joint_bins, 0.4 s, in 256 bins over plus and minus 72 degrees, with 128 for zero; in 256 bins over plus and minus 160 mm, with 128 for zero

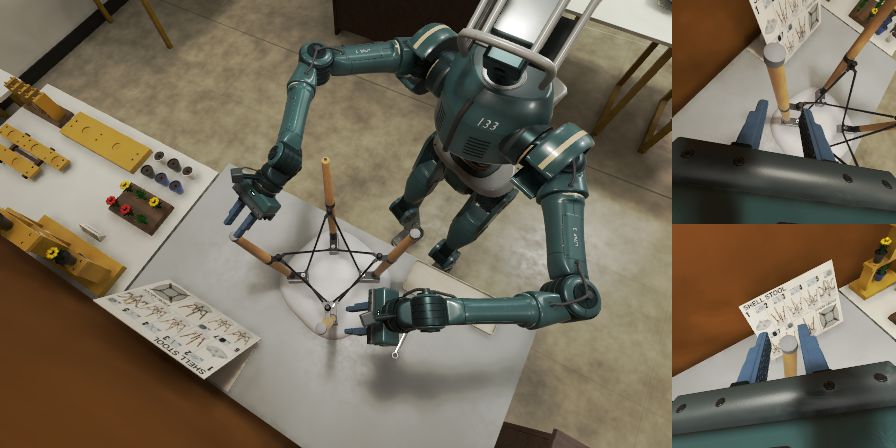R joints 103 24 -98 71 -125 52 59, 733 -126 1213, 85 5 -52, 6 -100 1, 33. L joints 88 48 -76 82 -87 59 -8, 635 211 1165, 53 -45 -72, -64 -76 0, 38. Torso joints 476. Base. Camera 702 325 2003, -19 -36 -91, -81 59 -6

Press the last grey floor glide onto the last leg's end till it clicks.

128 128 128 128 128 128 128 76 110 147 129 141 154 128 79 88 127 128 128 128
